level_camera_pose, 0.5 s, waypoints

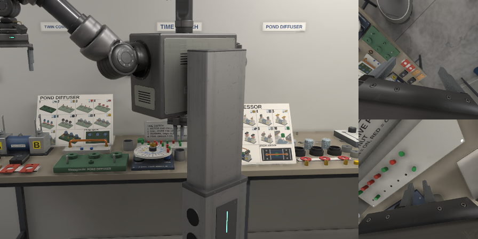R -3 512 1743, 0 100 0, 94 0 -35, 23. L -584 107 1229, 0 100 0, -76 0 -64, 110. Base. Camera 587, 0 23 97, 100 0 0
R499628686500600500594500465023 L354527557500600500424500436110 B500500500

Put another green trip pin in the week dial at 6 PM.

R501638694500600500594500465023
